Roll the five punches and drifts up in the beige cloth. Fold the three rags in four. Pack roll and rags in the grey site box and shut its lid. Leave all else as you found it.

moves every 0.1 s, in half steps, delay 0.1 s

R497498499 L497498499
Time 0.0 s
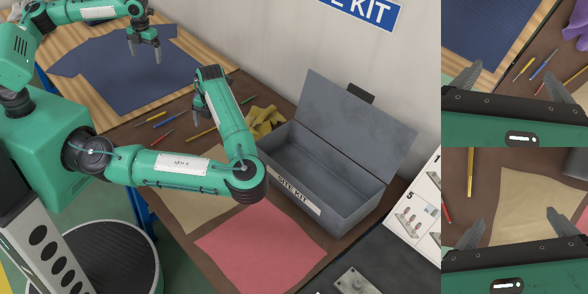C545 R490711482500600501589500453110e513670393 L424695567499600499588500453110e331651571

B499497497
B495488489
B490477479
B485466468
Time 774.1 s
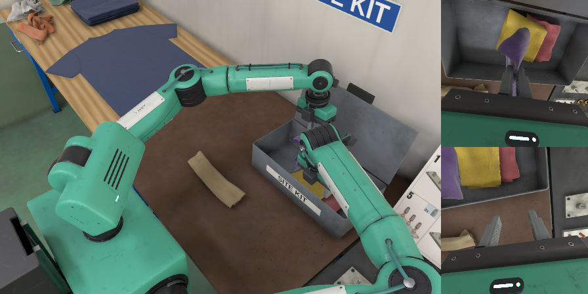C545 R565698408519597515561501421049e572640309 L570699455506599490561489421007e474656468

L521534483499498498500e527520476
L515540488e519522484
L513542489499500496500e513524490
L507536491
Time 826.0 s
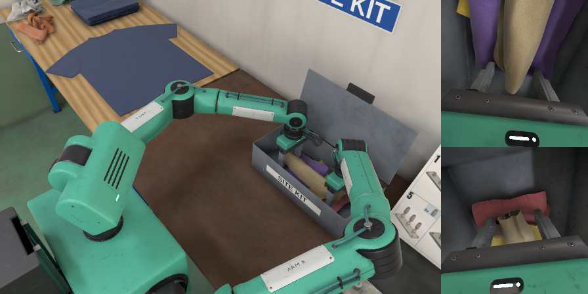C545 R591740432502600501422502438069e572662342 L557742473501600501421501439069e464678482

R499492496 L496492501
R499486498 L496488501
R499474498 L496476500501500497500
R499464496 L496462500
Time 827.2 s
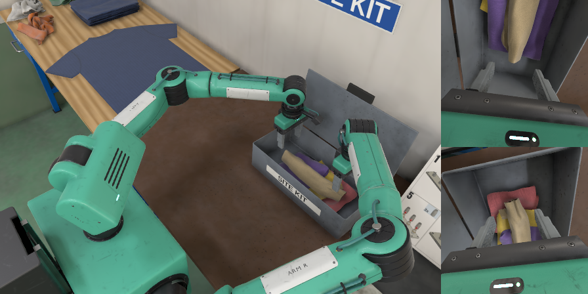C545 R591715429504600504422506438069e571649335 L554717474505600504421506439069e458665484

R499450486 L486450501503500497500
R498466490502500499500e495484493 L489468500
R499482496502500499500 L494484500
hold
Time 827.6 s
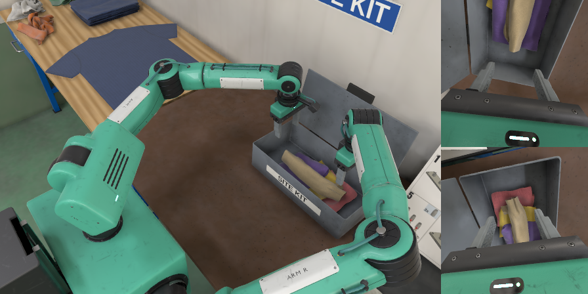C545 R591705426507600506422509438069e571644330 L551706474507600505421509439069e455660485

hold
hold
R495494493500498500500 L496496501499500496500
R491490488501494497500 L493492505495500493496e488498507
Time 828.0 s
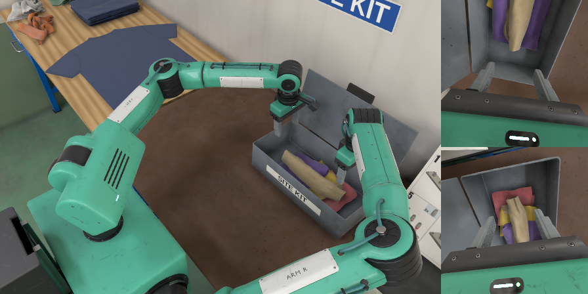C545 R591704425507600506422509438069e570643330 L551705474507600505421509439069e455660485

R484482482501486497500 L490486513492498490500
R478478476501482497497 L488480518488498485494
R476472471502478495500 L483478522484498482500
R472468466504472494500 L482474526481496479494
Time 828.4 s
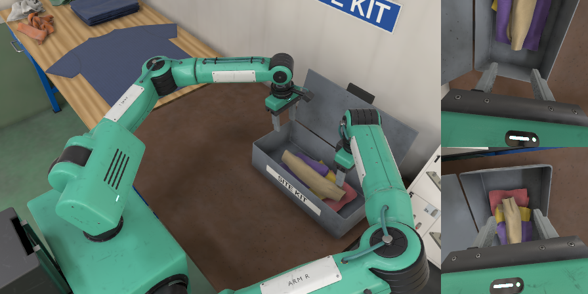C545 R587701421509599508430512430066e571641325 L550702477516599498423511437059e449660489

R469466459502470495500 L481472529478496476500
R467466455502468493496 L482472531475496475494
R465468456503466492500 L483470533475494475500
R465470456503466492500e497488449 L483470533475494474496
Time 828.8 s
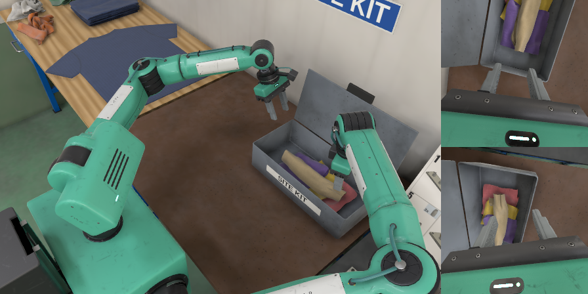C545 R580693412512598512449517415062e571638314 L546696485533592482427513432047e438665495

R465474456501468491500 L485470527475496475500
R464478458501470491500 L487472527476494477497
R469486460501470491500 L491476525476494477500e468524511
R472492462501472491500 L495480521477496479500
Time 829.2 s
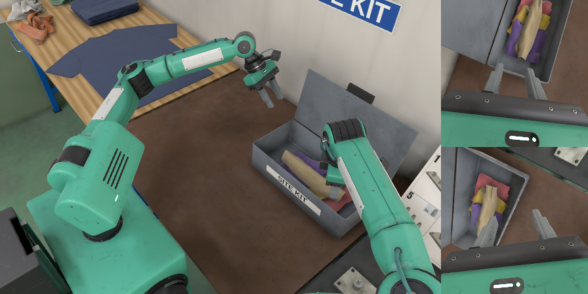C545 R573688403516597517473521406062e570636302 L543690491551580467433512427040e427672500

R470496462502474493500 L500480522479494480500
R471500464502474493500 L504482522477494481496
R468502463501472491500 L510480524475496480500
R467504459502470488500e497506460 L513482527472494479500
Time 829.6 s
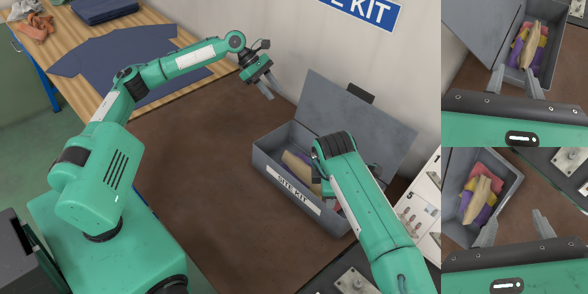C545 R566688395518596522495523403062e570638292 L544686497563564456438508422036e422677501

R467504459502470488500 L515482528472494479500
R466504457502470488500 L518480529472494479497
R467506459500470489500 L521482532473494481500
R467508459500472489500 L523482532473496481500
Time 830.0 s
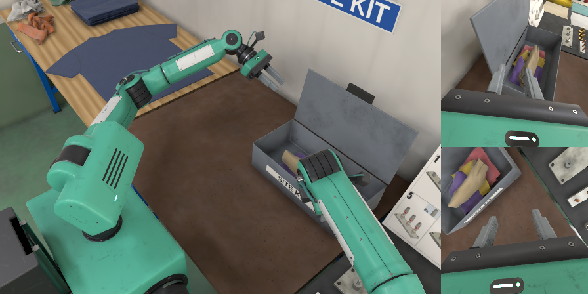C545 R558690386521593528523523405062e569641279 L549682505575541447443499418033e424686501

R468508463501474487500 L523482532473496481500
R471506464501474487500 L522486528474494482500
R472506466500476489500e492510469 L519486527476494484500
R476504471499480492500e492506473 L518486525479496485497
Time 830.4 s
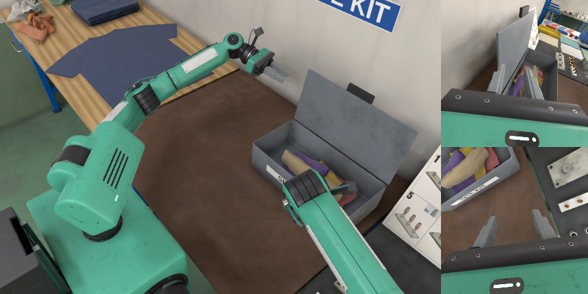C545 R552691379524591533541521411062e568644273 L554680511580521444445491417033e429691499

R480504476499484492500 L515488522482498488500
R483504479500486494500 L514492518486498491500
R488502485500490496500 L510492509489498494500
R492500490501494497500 L504494505494498496500
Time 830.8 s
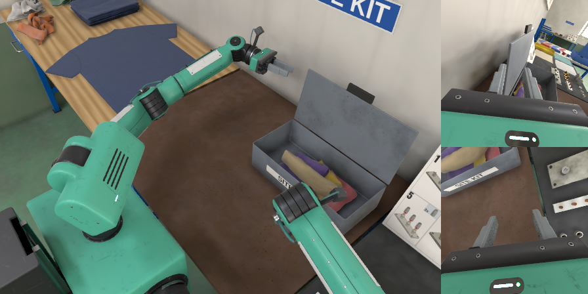C545 R548693374525590536553518417062e566646267 L557678516582507444445484418030e436694496

R494500496499498498500
hold
R497498499
hold
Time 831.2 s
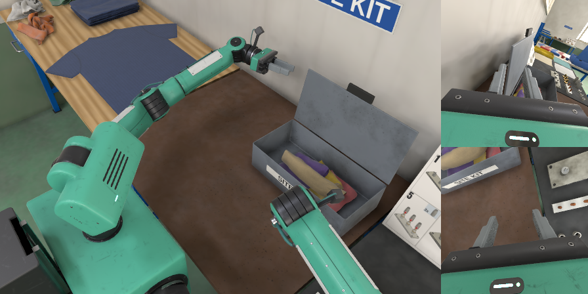C545 R548693373526590536554517418062e566647266 L558678516583506444445484418030e437695496

hold
L497496499
L499498498
L504498494
L508498493498500501500
L508498493
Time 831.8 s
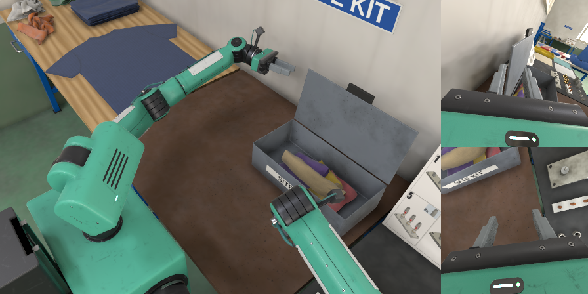C545 R548693373526590536554517418062e566647266 L559677516583506444445484418030e437695496

L508500493
L506500493
L506498493
L508498493
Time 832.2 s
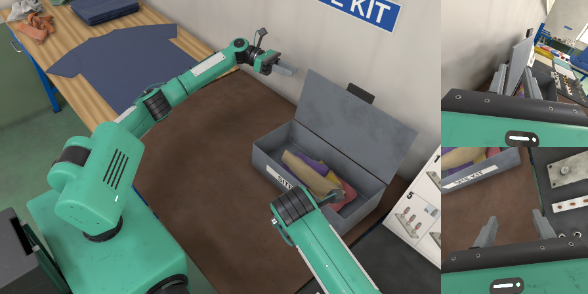C545 R548693373526590536554517418062e566647266 L561678515583505444445483418030e439695495

L508498493
L509500494
L507500495
L506498493
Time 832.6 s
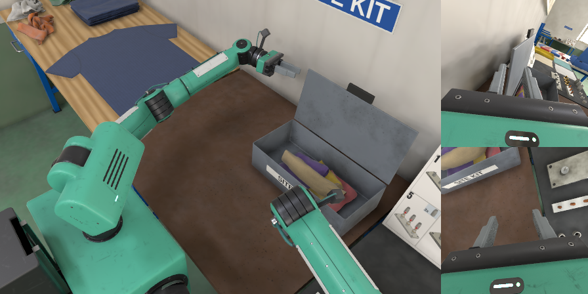C545 R548693373526590536554517418062e566647266 L563678513583505444445483418030e441695494

L508498493
L508498493
L508498493
L508500493
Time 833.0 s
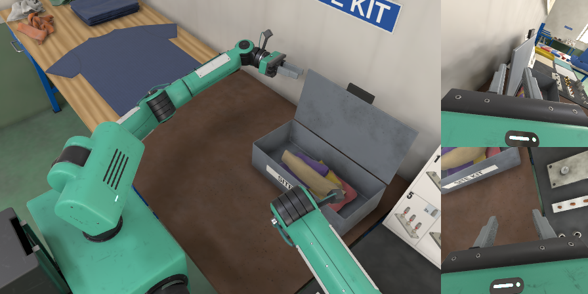C545 R548693373526590536554517418062e566647266 L565678512583505444445483418030e443694494

L506500493498500501500
L506500493
L506498493
L508498493
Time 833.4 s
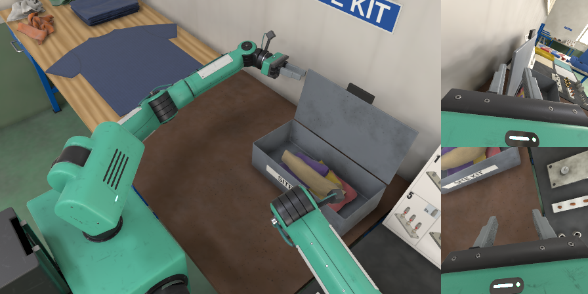C545 R548693373526590536554517418062e566647266 L568679511583505444446482418030e445694493

L508498493
L507500491
L506500493
L506500493
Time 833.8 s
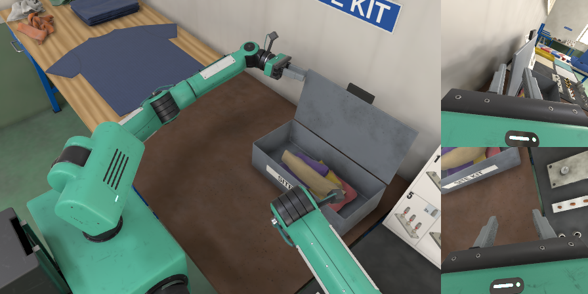C545 R548693373526590536554517418062e566647266 L570679509583505444445482418030e446694492

L508498493
L508498493
L506498493
L506500493
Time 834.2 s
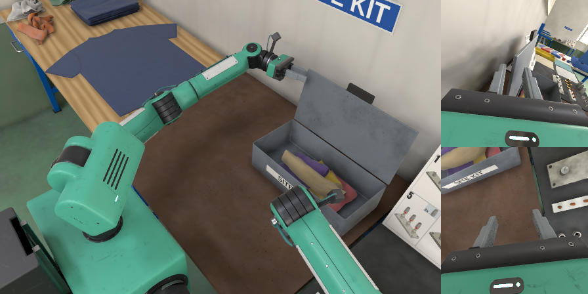C545 R548693373526590536554517418062e566647266 L572679508583505444445482418030e448694491

L508500493
L506498493498502501495
L502498495
L501498497500502500494
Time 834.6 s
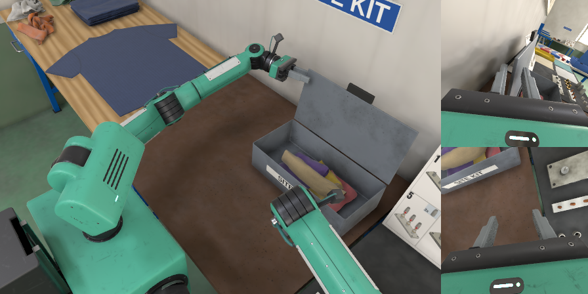C545 R548693373526590536554517418062e566647266 L574679507582505443445481419025e451694490

hold
L497498497500502500500
L492498497501504497500
L489494494504504494500
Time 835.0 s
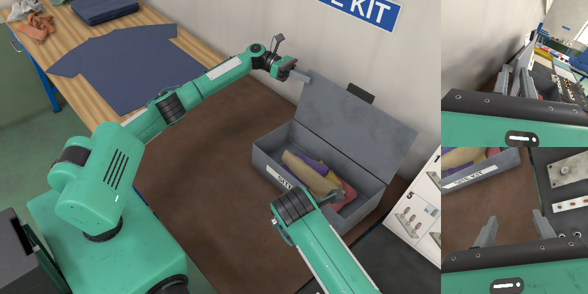C545 R548693373526590536554517418062e566647266 L574680507581505442443481420019e452693489

L488496492504504494500
L487496490504504494500
L487496490505504491500e496502501
L487496490505506491500
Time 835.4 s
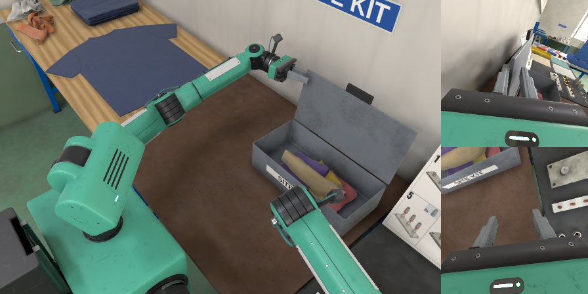C545 R548693373526590536554517418062e566647266 L572679505579503439440487421020e451694489

L487496490504506494500
L487496490504504494500
L487496490506504493500
L488496492506504493497
